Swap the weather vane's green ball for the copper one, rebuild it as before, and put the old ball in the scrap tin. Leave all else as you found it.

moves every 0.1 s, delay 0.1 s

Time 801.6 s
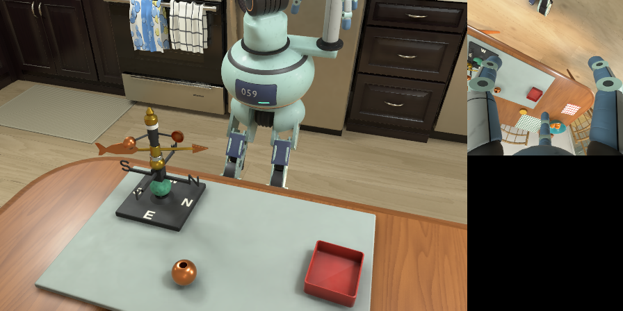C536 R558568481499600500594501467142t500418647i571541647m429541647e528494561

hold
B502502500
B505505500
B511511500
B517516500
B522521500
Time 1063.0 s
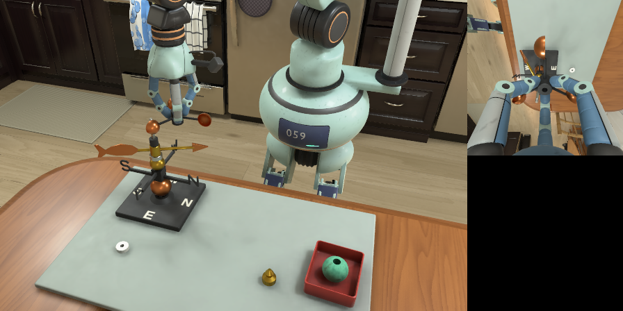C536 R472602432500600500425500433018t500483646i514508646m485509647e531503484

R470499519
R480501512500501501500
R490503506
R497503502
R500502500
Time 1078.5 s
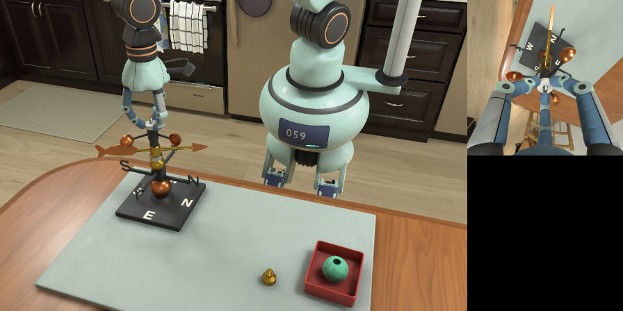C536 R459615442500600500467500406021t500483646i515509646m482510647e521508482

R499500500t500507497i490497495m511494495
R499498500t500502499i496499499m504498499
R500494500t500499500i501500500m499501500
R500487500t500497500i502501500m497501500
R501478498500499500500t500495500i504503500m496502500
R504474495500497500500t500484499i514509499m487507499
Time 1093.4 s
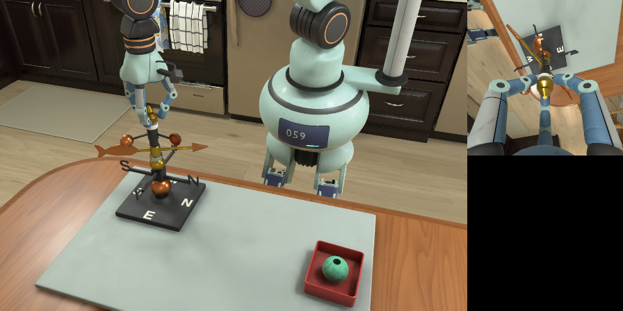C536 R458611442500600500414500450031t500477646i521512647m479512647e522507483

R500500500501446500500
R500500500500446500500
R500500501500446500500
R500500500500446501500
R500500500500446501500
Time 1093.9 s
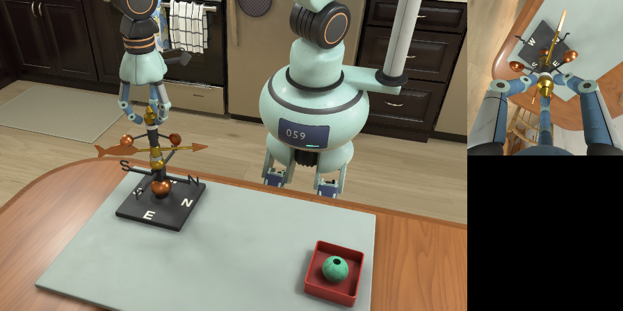C536 R458611442500600500498500400031t500477646i521512647m479512647e522507483

R500500500500446500500
R500500500500446500500
R499500500500445501500
R500500500500447501500
R500500500501446500500
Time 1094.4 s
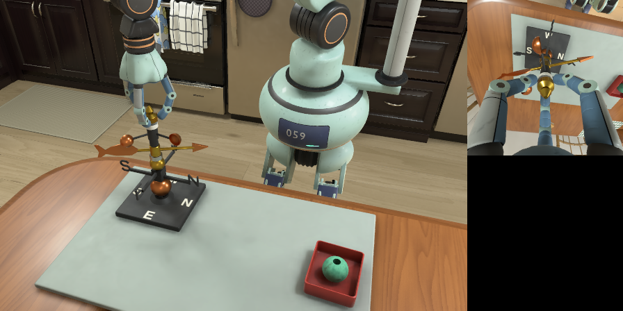C536 R458611442500600500584500446031t500477646i521512647m479512647e522507483

R500500499501445500500
R500500499500450501500
R500500500500469500500
R500500500500489500500
R500500500
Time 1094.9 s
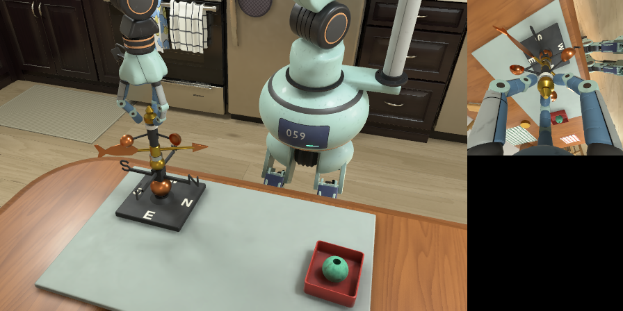C536 R458611442500600500595500531031t500477646i521512647m479512647e522507483

hold
Rt500504501i496497500m504497500
R500500500500502500500
R500500500500504500500t500504500i495498500m504497500
R500500500500505500500t500506500i499500500m501500500
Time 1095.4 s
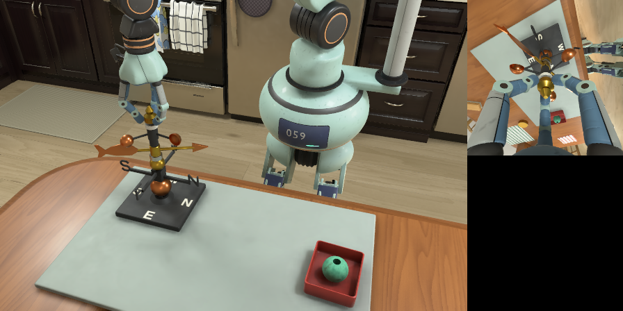C536 R458611442500600500595500531026t500480647i518510647m482511647e522507483

R500500500500509500500t500506500
R500501500500526500500t500504498i494497497m506496497
R500501501500544500500t500509494i484491492m515490492
R500500501500552499500t500515491i477487487m522487487
R500500501499555499500t500516491i477488486m522488487
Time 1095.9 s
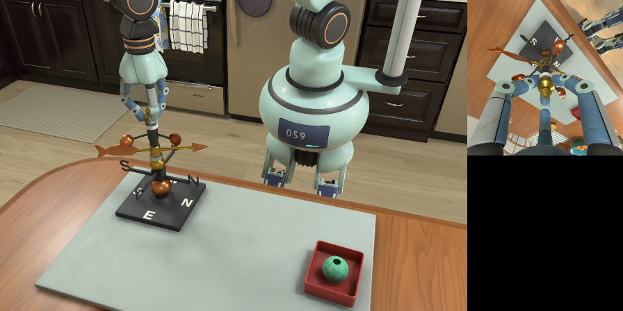C536 R458611442500600500598500481021t500482646i517509647m483509646e522507483

R500500500500554500500
R501499500500553500500
R501499500500554500500
R500499500500554500500
R501499500500555500500
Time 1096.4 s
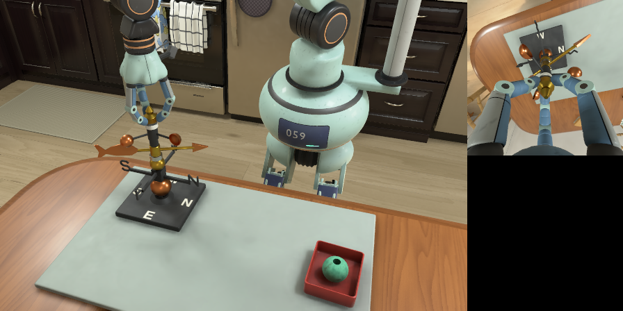C536 R458611442500600500535500406020t500483646i517509646m484509646e522507483

R501499500499554500500
R500499500499554499500
R500499499500554499500
R500499499500554500500
R500499499500554500500
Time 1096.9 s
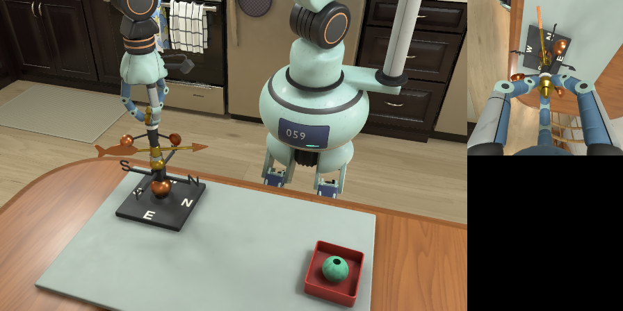C536 R458611442500600500438500421020t500483646i517509646m484508646e522507483

R500500499500554500500
R500500499499554500500i477489487m521490488
R500499499499554500500
R499499499500554500500
R499499499500553500500
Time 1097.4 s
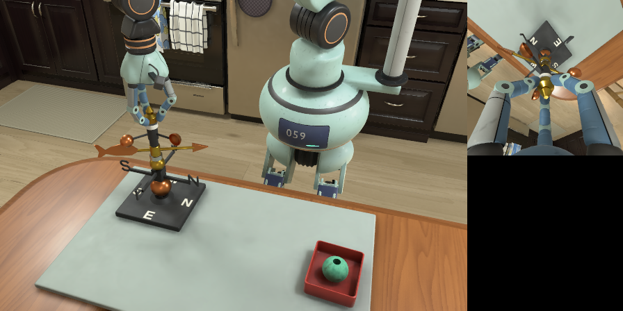C536 R459612442500600500401500512020t500483646i517509646m484509646e522507483

R499499499499553500500
R499499499499554500500
R499499499500555500500
R498500499500554500500
R498499500499554500500
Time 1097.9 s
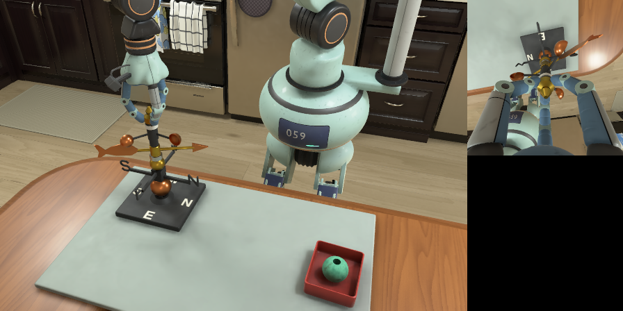C536 R459612442500600500458500591020t500483646i517509646m484509646e522507483

R498499500499555500500
R498500500500553500500
R499499500500553500500
R499499501500550500500
R499500501500532500500
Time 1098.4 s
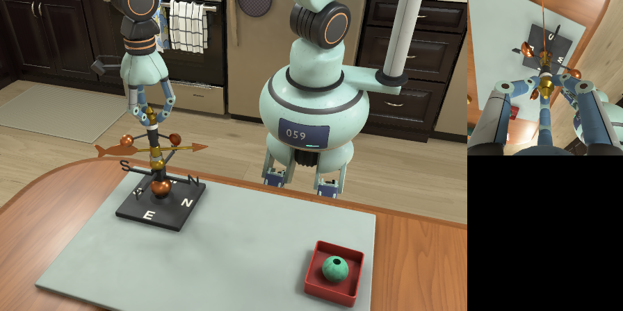C536 R459612441500600500555500583020t500483646i517509646m484509646e522507483

hold
Rm521491488
hold
Rt500512495i482491491m517493492
R499499501500498500500t500504499i494497498m506497498
R499499501500495500500t500499500i501500500m499500500
R499500501500494500500t500497500i503501500m498501500
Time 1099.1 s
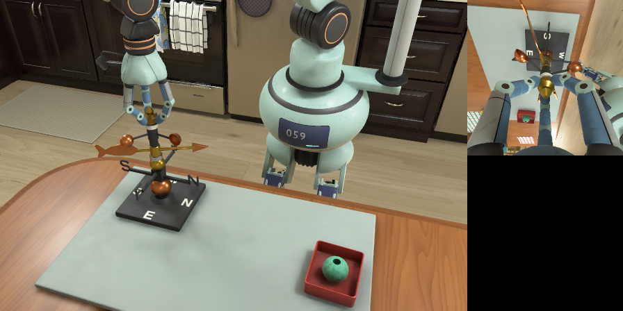C536 R458612441500600500570500572021t500482646i517509647m484509647e522507483

R500500501500491500500t500497499i503501499m498502499
R500500500500474500500
R500500500500456500500i501501500
R500500500500447500500t500499500
R500500500500445501500m499501500
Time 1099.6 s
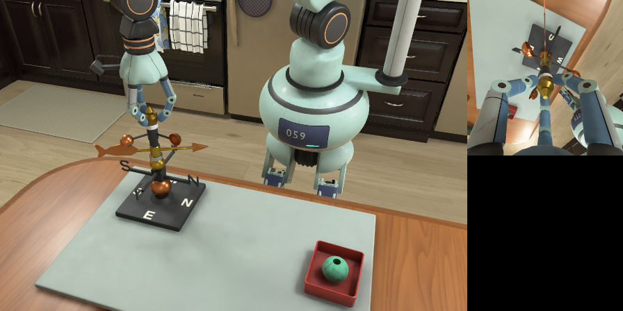C536 R458611442500600500536500593028t500479646i520511646m481511646e522507483

R500500500500447501500t500498500i500501500
R501500500500446500500t500498501
R501500500500445500500
R500500500500446500500
R500500500500447500500
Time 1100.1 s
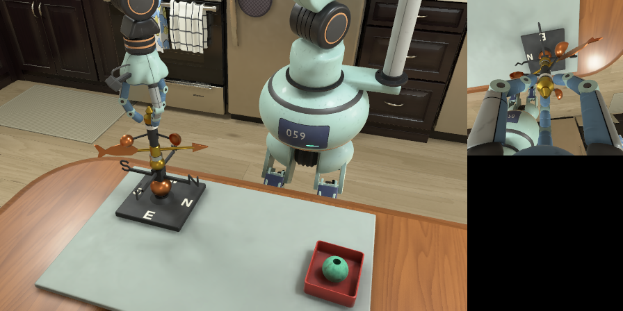C536 R459611442500600500438500578031t500477646i521512646m480512646e522507483

R500500500500446500500
R500500501500446501500
R500500501500446501500
R500500500501445500500
R500500500501446500500
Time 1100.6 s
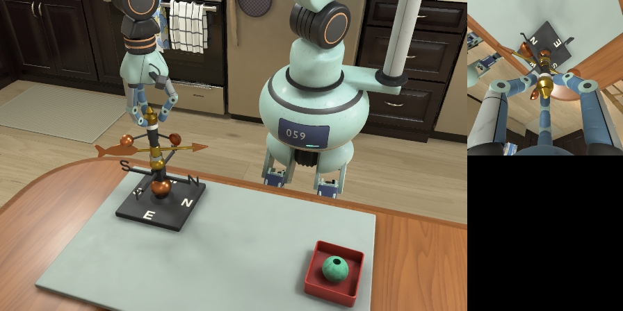C536 R459611442500600500401500488031t500476647i521512646m480512646e522507483

R499501500500446500500
R500500500500445500500
R500500500500446500500
R500500500500447501500
R499500500500446501500
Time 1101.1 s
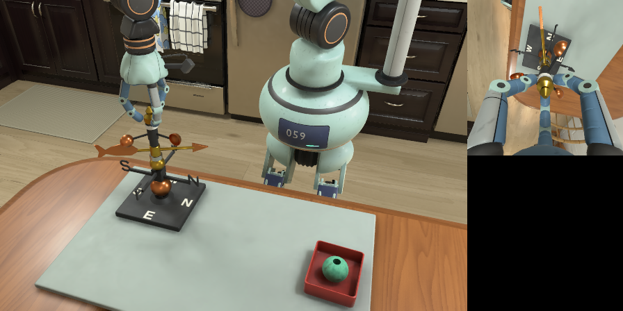C536 R458611442500600500459500409031t500476647i521512646m480512646e522507483

R500500500500446500500
R500500500500446500500
R500500500500446501500
R500500500501446501500
R500500500501446500500
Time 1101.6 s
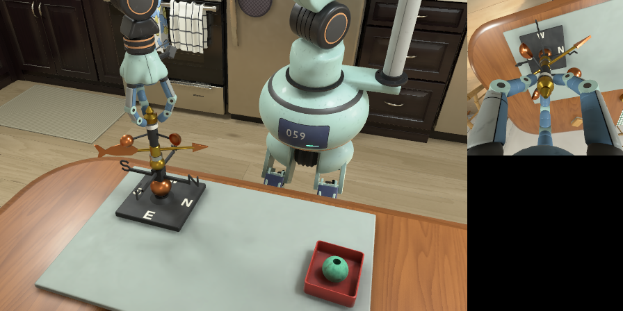C536 R458612442500600500557500417031t500476647i521512646m480512646e522507483

R500500499500447500500
R499500500500446500500
R500500500500446501500
R500500500500450501500
R500500500500469500500
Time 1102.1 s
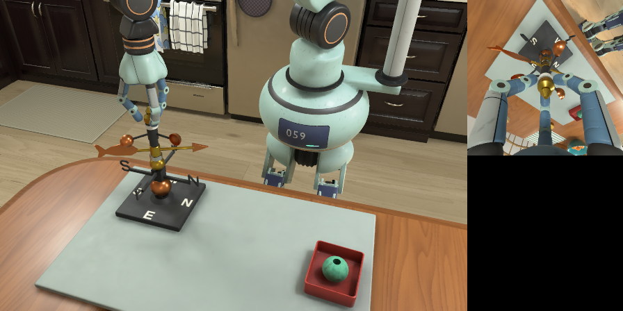C536 R458612442500600500600500505031t500476647i521512646m480512646e522507483

R500500500500489500500
R500500500500498500500
hold
hold
R500500500500503500500t500505500i496498500m503498500
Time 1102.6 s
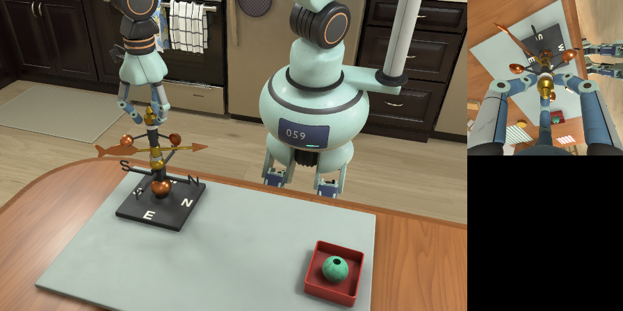C536 R458611442500600500594500533031t500476647i521512646m480512646e522507483

R500500500500505500500
R500500500500505500500t500505500i496498500
R500500500500508500500t500505500i500501500m503498500
R500500500500526500500t500503499i496498498m503498499
R500500500500544500500t500509496i487493494m511493495
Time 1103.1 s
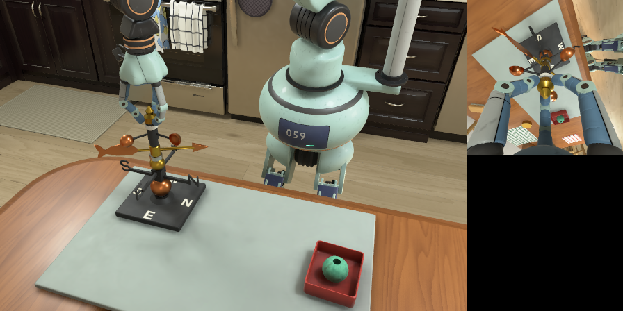C536 R458611442500600500597500524025t500481647i518511647m482511646e522507483

R500500500500553500500t500514492i481489489m517489490
R500500500500554499500t500517491i478487487m520487487
R500500500499553499500m519487488
R500500500500554500500t500516492i479488488
R500499500500555500500m518487489
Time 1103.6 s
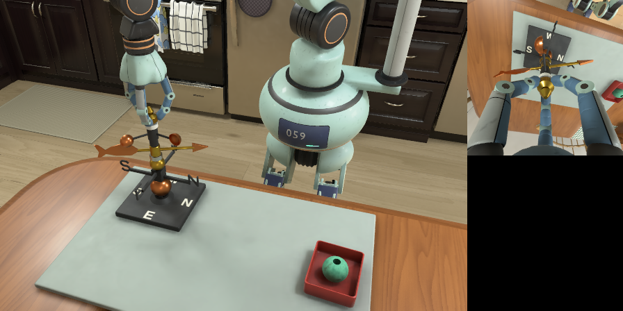C536 R458612442500600500577500436021t500483646i517510646m485511645e522507483

R500499500500555500500
R500500500500554500500
R500500500499554500500
R500499500499554499500
R500499500500554499500
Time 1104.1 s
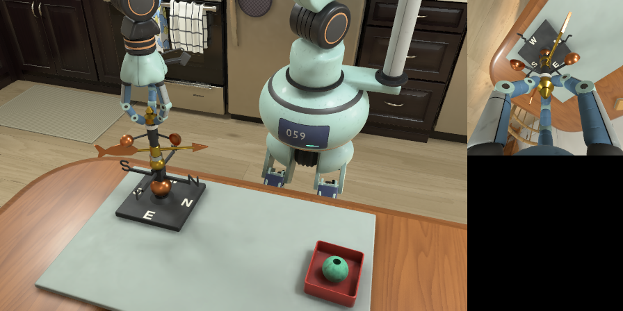C536 R458612442500600500485500401021t500483646i517509646m484510645e522507483

R500500500500554500500
R500500500500555500500
R500499500499554500500m517486489
R500500499499554500500
R500500499500554500500
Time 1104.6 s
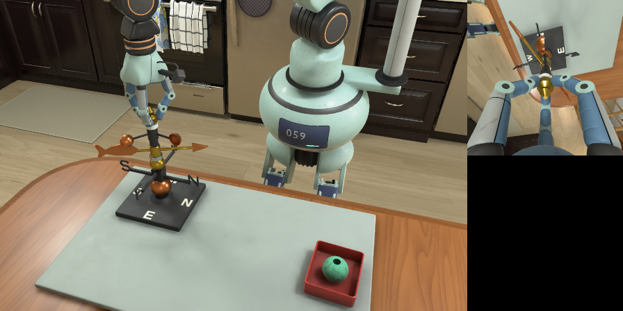C536 R459612442500600500408500462021t500483646i516510646m484510646e522507483

R500499500500554499500
R500500500500554499500
R500500500500555500500
R500499500500554500500
R500500500500553500500
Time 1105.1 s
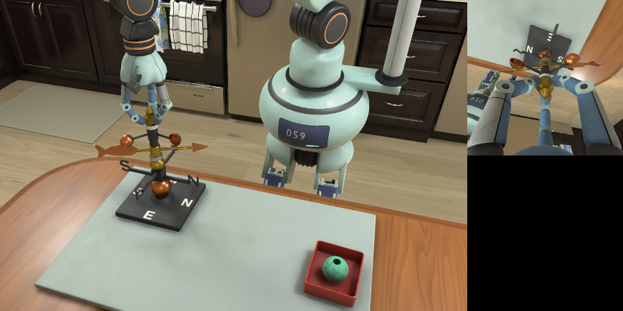C536 R458612442500600500420500560021t500482646i516510646m484510646e522507483

R500500500500554500500
R500499500500554500500i481488489
R499500500500555500500
R499500500500554500500
R500499500500554500500
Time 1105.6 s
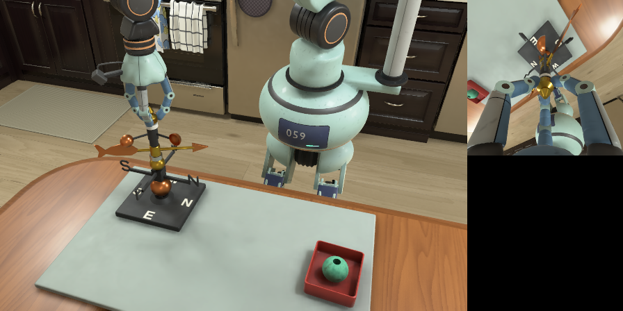C536 R458612442500600500509500600021t500482646i516510646m484510646e522507483

R500500500500551500500
R500500500500532500500
hold
Rt500514493i484489491m515488491
R499499500500500500500t500511494i487491493m511490493
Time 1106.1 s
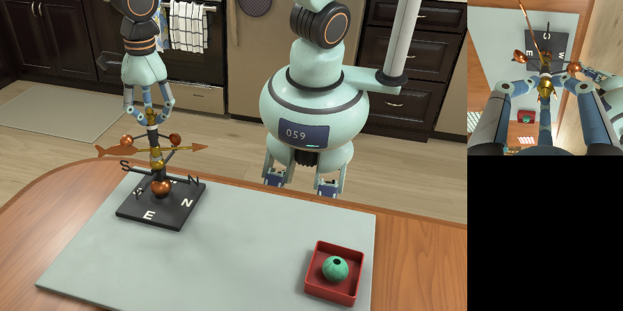C536 R458612442500600500570500571021t500482646i516510646m484510646e522507483

Rt500509496i490493495m509492495
R499500500500498500500t500503499i497498499m503497499
R499500500500496500500t500499500i501501500m500501500
R500500500500495500500t500497500i503501500m498501500
R500500500500491500500t500497500i503501500m498501500
R500500500500474500500
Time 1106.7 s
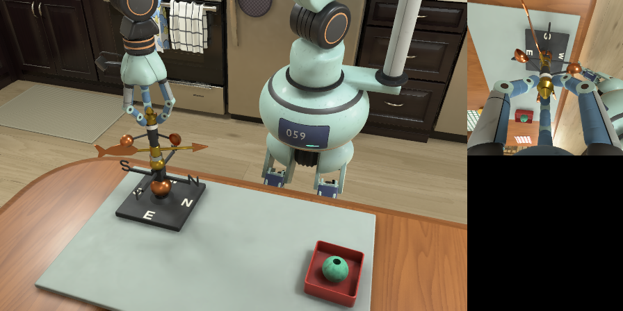C536 R458612442500600500567500574025t500480647i518511646m482511646e522507483

R500500500500456500500
R500500500500447500500t500498500
R500500500500446501500
R501500500500445501500i501500500
R501500500500446500500m499501500
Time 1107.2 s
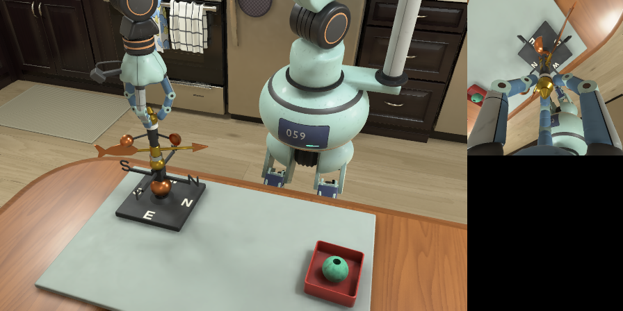C536 R458612442500600500495500600030t500477647i520512647m480511646e522507483

R500500500500446500500
R500500500500447500500
R500500500500447500500
R500500500500445500500
R500500500500446500500
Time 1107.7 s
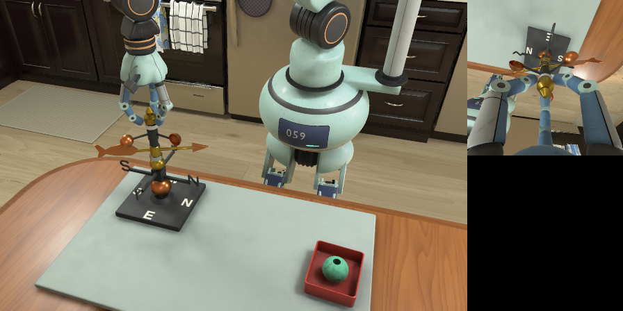C536 R458612442500600500412500548031t500477647i521512647m479512646e522507483

R500500501500447501500
R500500501500445501500
R500500500501446500500
R500500500501447500500
R499500500500446500500
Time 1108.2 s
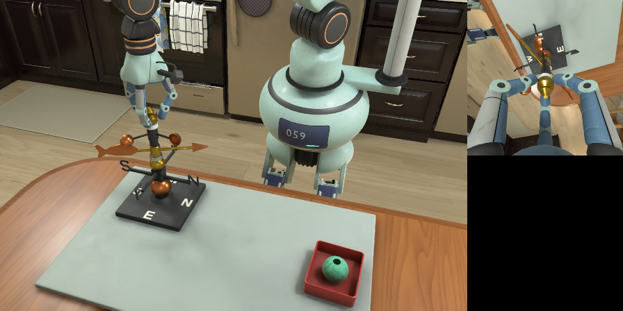C536 R459612442500600500413500450031t500477647i521512647m479512646e522507483

R499500500500446500500
R500500500500446501500
R500500500500446501500
R500500500500447500500
R500500500501446500500
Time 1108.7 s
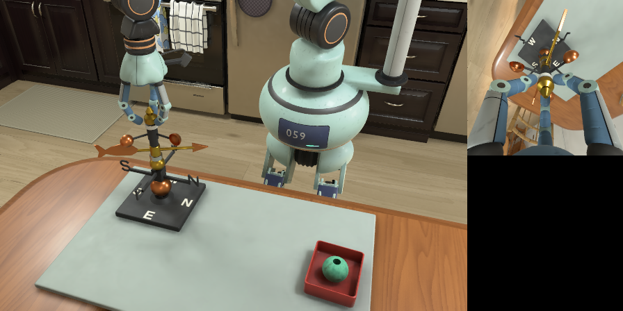C536 R458612442500600500498500400031t500477647i521512647m479512646e522507483

R500500500501445501500
R500500500500446500500
R500500500500446500500
R499500500500446500500
R500500499500446501500
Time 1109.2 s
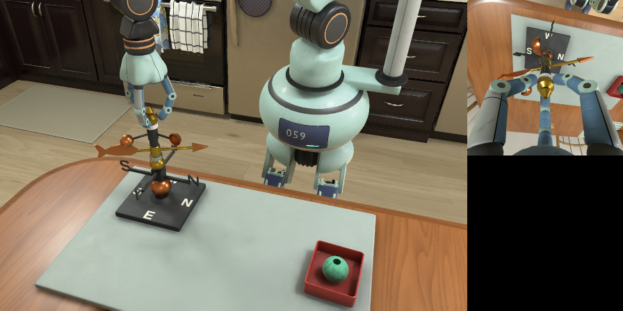C536 R458612442500600500585500447031t500477647i521512647m479512646e522507483

R500500499500446501500
R500500500500450500500
R500500500500468500500
hold
hold
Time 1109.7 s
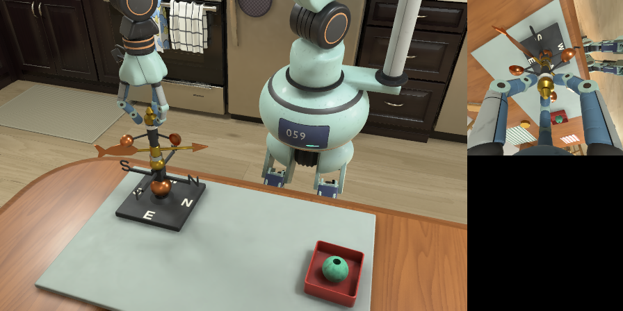C536 R458612442500600500595500531031t500477647i521512647m479512646e522507483

R500500500500500500500
hold
Rt500505500i496498500m504498500
R500500500500502500500
R500500500500505500500t500505500i496498500m504497500
R500500500500506500500t500505500i495497500m504497500
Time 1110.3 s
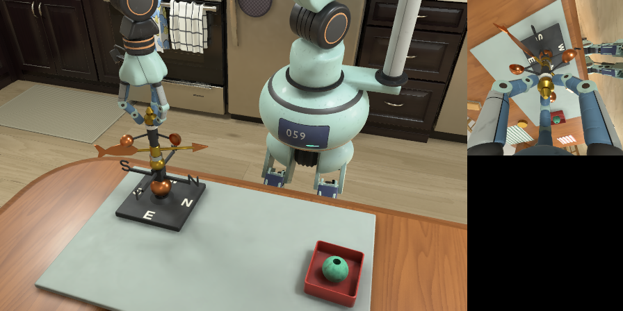C536 R458612442500600500595500532026t500480647i518511647m482511647e522507483

R500500500500509500500t500504499i495497498m504497498
R500500500500525500500t500510495i487493493m512492493
R500501500500544500500t500516491i479489487m520488487
R500500500500553500500t500516491i478489486m521487487
R500500500500553499500i478490487
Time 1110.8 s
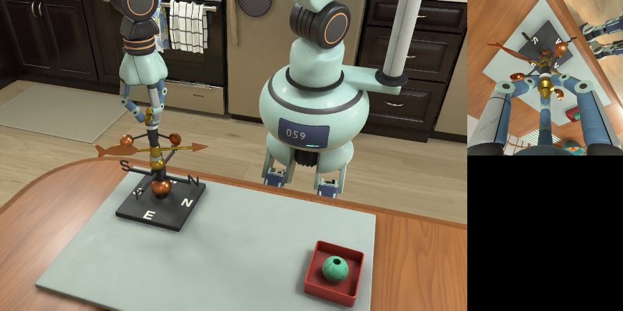C536 R458612442500600500600500491021t500483646i517508646m484510646e522507483

R500500500500553499500m519487488
R500499500500553500500i478491488
R500499500500554500500
R500499500499554500500
R500499499499554500500
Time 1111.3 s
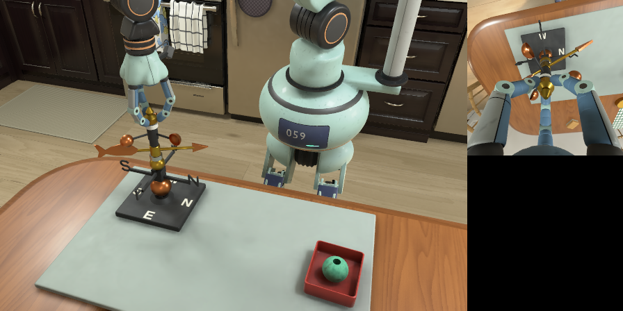C536 R458612442500600500545500411020t500483646i517508646m484510646e522507483

R500499499500554500500
R500500499500555499500i478492487m519487488
R499500500500555499500
R499499500500554500500
R499499500500555500500
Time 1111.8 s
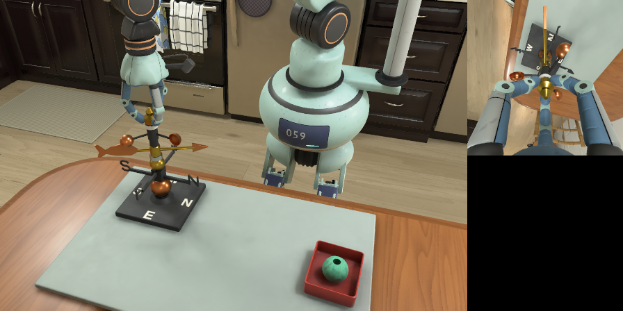C536 R459612442500600500447500415020t500483646i517508646m484510646e522507483

R499499500499555500500
R499499500499554500500i478493488m519487488
R499499500500554500500
R499499500500555500500
R499499500500554500500
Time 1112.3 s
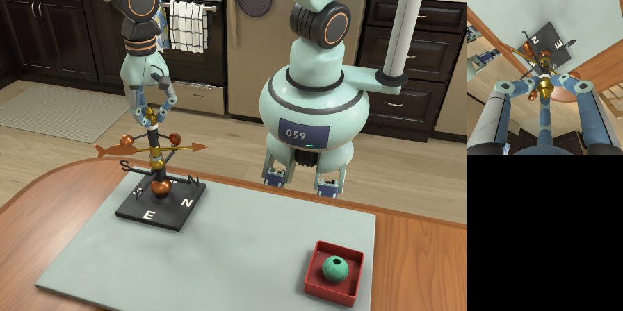C536 R459612442500600500400500502020t500483646i516508646m484509646e522507483

R499499501500554500500
R499499501499554500500
R499499501499553500500
R499499501500554500500
R500500501500554499500
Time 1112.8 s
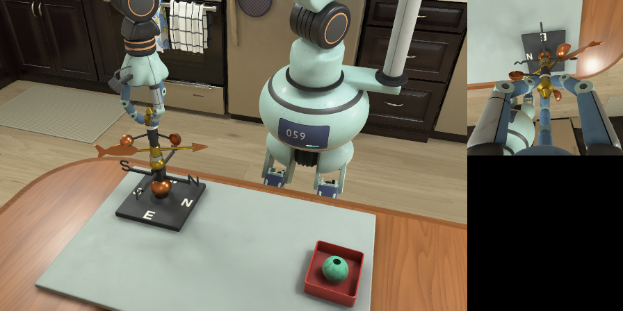C536 R458612441500600500450500587020t500483646i516508646m483509646e522507483

R500500501500554500500
R500499501500554500500
R500499501500553500500
R500500501500550500500
R500499500500532500500
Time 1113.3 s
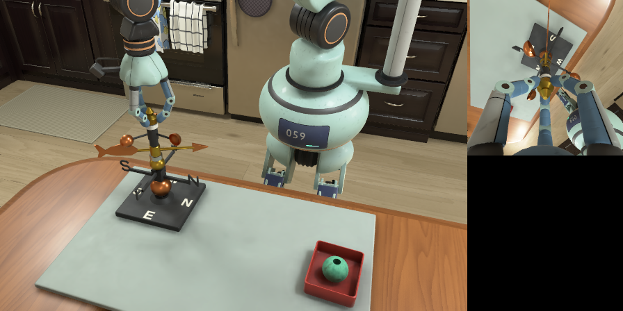C536 R458612442500600500547500588020t500483646i516509646m483509646e522507483

R500499500500511500500
hold
Rt500513494i481495490m517490490
Rt500510495i484497492m514491492
Rm515491492
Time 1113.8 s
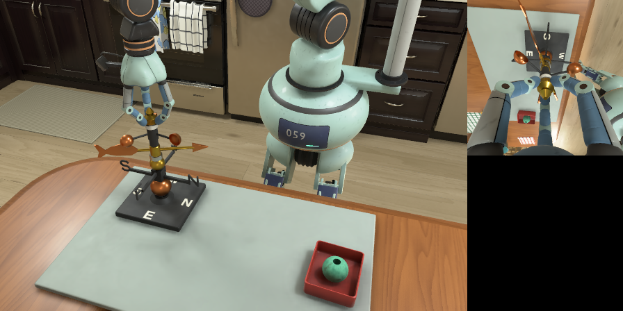C536 R458612442500600500570500571021t500483646i516509646m483509646e522507483

R501499500i485496493
Ri485495493
Rt500511495i484494492m517491491
Rt500513494i482493491m519490490
Rt500515493i480492489m521489488
Rt500515492i479491488m522488487
R501499500500499500500t500508497i489495495m511494495
R501499500500497500500t500499500i500500501m500499500
R501499500500495500500t500498500i502501500m498501500
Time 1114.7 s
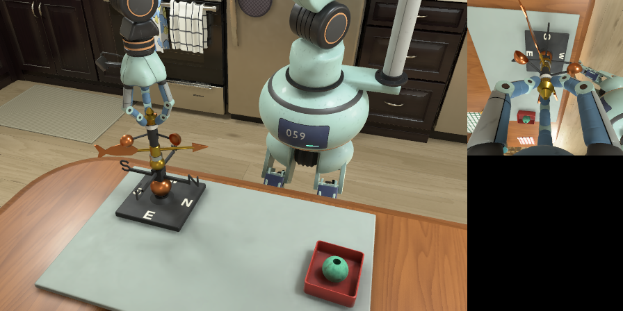C536 R458612442500600500570500571021t500483646i515510646m483509646e522507483

R501499500500494500500t500496500i503502500m497502500
R501500500500484500500
R501500500500465500500m499501500
R500500500500451500500
R500500500500447500500t500499500i501500500
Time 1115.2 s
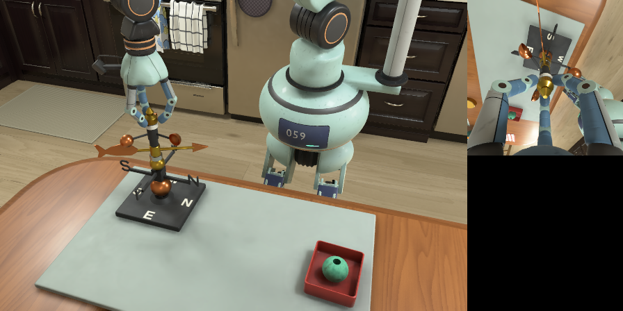C536 R459612442500600500545500589029t500478646i519512647m479511646e522507483

R500500500500447500500t500498500m500501500
R500500500500447501500i501500500
R500500500500448501500
R500500500500448500500i501500500
R500500500500446500500
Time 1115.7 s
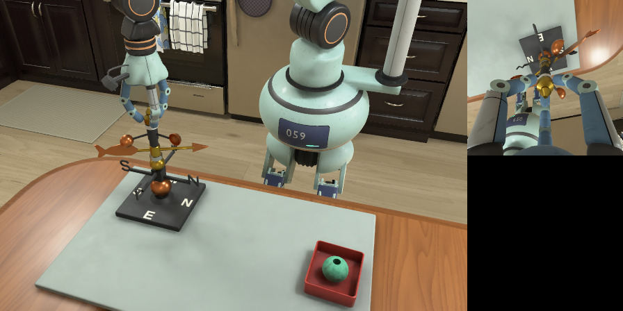C536 R459612442499600500449500586031t500476646i520512647m480512646e522507483

R500500501500447500500
R500500501500447500500
R500500500500446500500
R500500500500447501500
R500500500500447501500
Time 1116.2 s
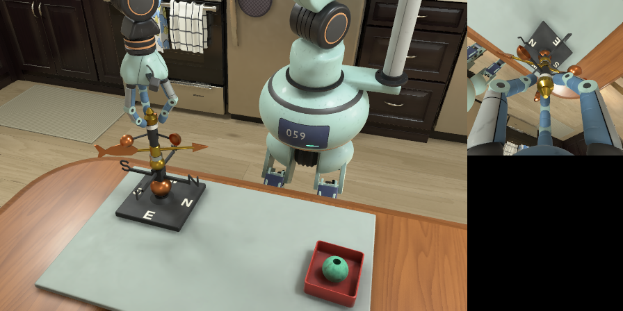C536 R459612442500600500400500502031t500476646i520512647m480512646e522507483

R500500500501446500500
R500500500501447500500
R500500500500447500500
R500500500500447501500
R500500500500446501500
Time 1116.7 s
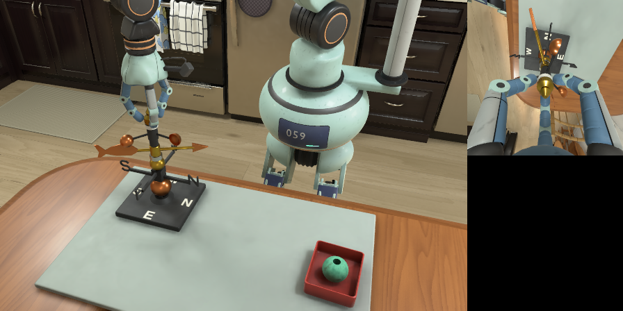C536 R459612442500600500445500416031t500476646i521512647m480512646e522507483

R500500500500446500500
R499500500500447500500
R499500500500447500500
R500500500501447501500
R500500500500447501500
